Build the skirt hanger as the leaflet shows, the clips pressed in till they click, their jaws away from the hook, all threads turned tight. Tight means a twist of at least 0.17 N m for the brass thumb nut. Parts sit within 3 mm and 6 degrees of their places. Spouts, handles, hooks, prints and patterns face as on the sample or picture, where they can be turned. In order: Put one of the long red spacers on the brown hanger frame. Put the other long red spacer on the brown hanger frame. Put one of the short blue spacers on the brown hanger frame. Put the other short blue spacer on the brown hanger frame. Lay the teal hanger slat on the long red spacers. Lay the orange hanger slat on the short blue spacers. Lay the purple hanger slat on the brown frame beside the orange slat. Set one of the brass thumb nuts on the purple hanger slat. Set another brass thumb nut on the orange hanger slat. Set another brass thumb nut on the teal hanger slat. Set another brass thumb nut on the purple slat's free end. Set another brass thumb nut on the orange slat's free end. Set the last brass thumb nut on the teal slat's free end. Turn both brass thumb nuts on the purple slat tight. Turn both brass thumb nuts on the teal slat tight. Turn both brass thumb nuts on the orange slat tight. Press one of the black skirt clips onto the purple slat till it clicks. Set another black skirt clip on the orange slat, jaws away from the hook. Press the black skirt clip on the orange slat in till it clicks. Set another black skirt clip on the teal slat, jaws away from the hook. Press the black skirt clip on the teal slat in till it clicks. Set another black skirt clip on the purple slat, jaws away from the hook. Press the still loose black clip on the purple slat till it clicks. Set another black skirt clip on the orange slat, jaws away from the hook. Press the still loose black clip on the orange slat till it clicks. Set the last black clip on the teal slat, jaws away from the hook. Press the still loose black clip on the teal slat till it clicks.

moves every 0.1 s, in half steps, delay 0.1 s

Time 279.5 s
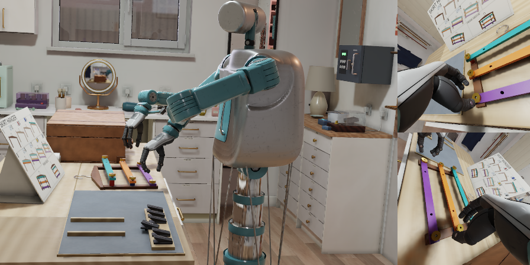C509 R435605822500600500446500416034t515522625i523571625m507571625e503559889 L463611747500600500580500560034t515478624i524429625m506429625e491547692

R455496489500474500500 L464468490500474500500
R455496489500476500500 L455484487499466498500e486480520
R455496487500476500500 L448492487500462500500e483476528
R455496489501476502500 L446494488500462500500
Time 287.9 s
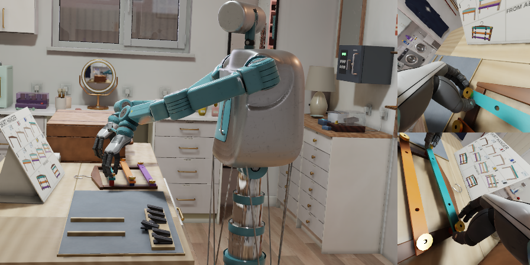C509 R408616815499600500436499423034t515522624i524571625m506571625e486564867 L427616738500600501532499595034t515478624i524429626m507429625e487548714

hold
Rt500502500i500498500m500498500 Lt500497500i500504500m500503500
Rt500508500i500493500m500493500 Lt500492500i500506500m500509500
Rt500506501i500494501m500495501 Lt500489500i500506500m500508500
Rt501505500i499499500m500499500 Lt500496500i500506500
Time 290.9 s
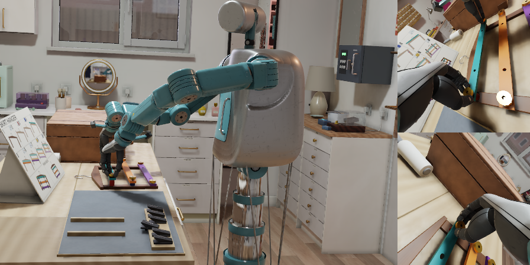C509 R408616816499600500468500595016t514531624i523560625m507563625e481568826 L427616738500600500583500444016t515469624i524438625m506439625e491530680

R500500496499492498500t502508498i499496499m499495498 L501502502499494498500t500491498i499504499m500503499
R500500496499482498500t499500500i500499500m500499500 L501502502500482500500t501500500i500501500m500501500
R501500497499462498500t500499500i500501500m500501500 L501500502500462500500t500501500i500499500m500499500
R501500497499442498500t500498500i500501500m500502500e523530562 L500500500500440500500t500501500i500498500m500499500e506532500
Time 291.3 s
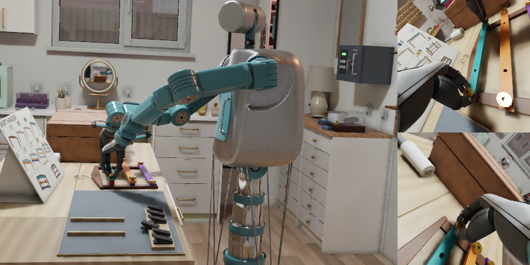C509 R408616816500600500463500593017t514530624i523561626m507563625e482569828 L427616738500600500585500448017t515471624i523437625m506439625e491531680

R502500499500418500500t500498500i500502500m500502500 L498500501500414500500t501501500i500497500m500498500
R503498501500400500500t500498500i500502500m500502500 L498496501501396502500t501502500i500497500m500498500e491538538
R503498501500392500500t500493500i500510499m500507500 L498494501500388504500t500507500i500493500m500491499
R503500501499390498500t501494500i500509499 L498496501499386503500t500505500e477532581
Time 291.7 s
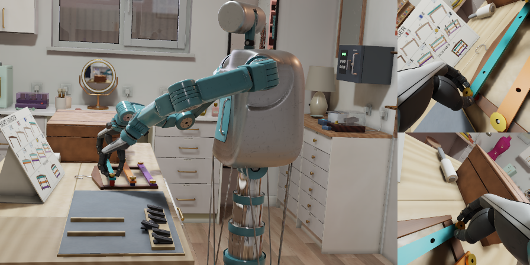C509 R408616815500600500426499568022t514528624i524563626m507566626e487575843 L428616738502600501600499491022t515472624i524435625m506436626e491539683

R501502502499390498500t501496500i500506500m500504500 L498500501499384503500i500496500m500494500
R499500503497390499500e503464587 L498500501498388501500
R499500503497394499500 L500500500498410501500
R500500504498398501500 L502500499498434501500m500501500
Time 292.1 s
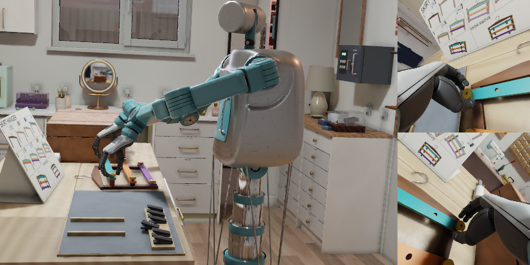C509 R408616815500600501400500496034t515522624i524572625m507572625e491572862 L427616738500600501575499566034t515477624i524429625m506428625e487545701

R499500503498414501500 L502500499498462501500
R497500503498434501500
R496500501497460499500
L499500498500500500500
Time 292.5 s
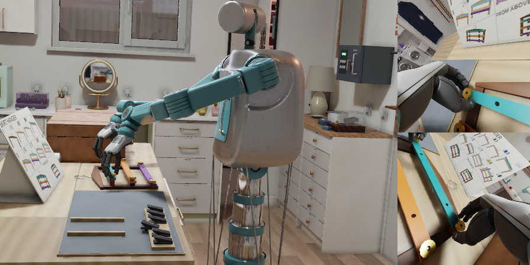C509 R409616816500600501428500431034t515522624i524571626m507572625e487564868 L427616739500600500543500590034t515478624i524429625m506429625e487547710

hold
R500498500
hold
Rt500504500i500494500m500495500 Lt500495500i500505500m500504500
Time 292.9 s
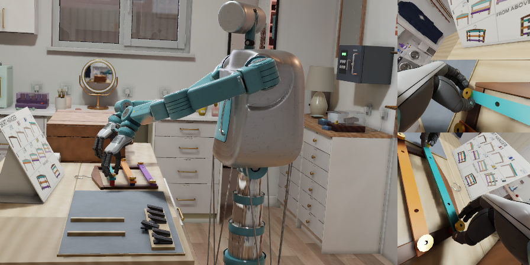C509 R408616816500600500433500426034t515522624i524571626m507572625e486563868 L427616738500600500543500590034t515478624i524429625m506429625e487547710

Rt500510500m500489500 Lt500490500i500510500m500510500
Rt500511500i500494500m500492500 Lt500497500i500502500m500501500
Rt500504500i500494499m500494499 Li500501500m500501500
Ri500498499m500498499 Lt500501500i500504500m500504500
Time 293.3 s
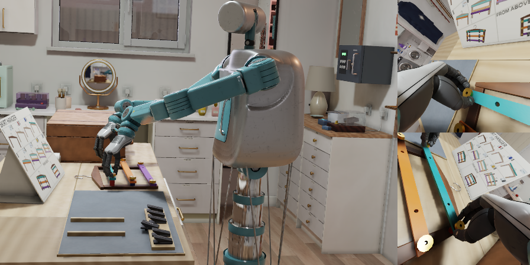C509 R408616816500600500433500426021t515529624i524566626m507564626e486563868 L427616738500600500543500590021t515472625i524436626m506435625e487547710

Rt501507498i499496499m499495498 Lt500494499i500505499m500504499
Rt502515495i499494498m499492496 Lt501487497i499507498m500506498
Rt502518494i499493498m499491496 Lt500499500i500501500m500501500
Rt501513496m500493497 Lt500495498i500504499m500503499
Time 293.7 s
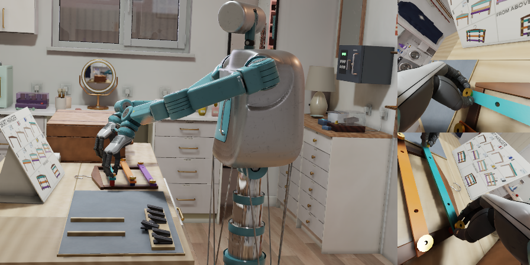C509 R408616816500600500433500426017t515530624i523563625m506563625e486563868 L427616738500600500543500590018t515471624i524438625m506437625e487547710

Rt501511497i499495499m500494498 Lt501488497i499507498m500507498
Lt501482494i498509497m499509496
hold
R500500500500506500500 L500500500500506500500i499509498
R500500500500522500500 L500498500500522500500i499509497m500508497e498490477
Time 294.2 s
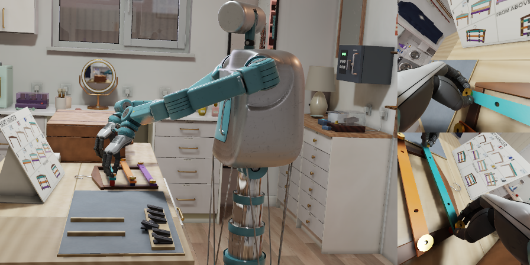C509 R408616816500600500433500426017t515531624i524563625m506562625e486563868 L427616738500600500543500590016t516470624i523439625m506438625e487547710

R500500500500546500500 L499498498500544500500
R500502500502572499500 L497500499500572500500
R499502498502590499500 L500500500500590500500e511478415
R499500498500598500500t501512497i499494498m500493498 L500500500500598500500
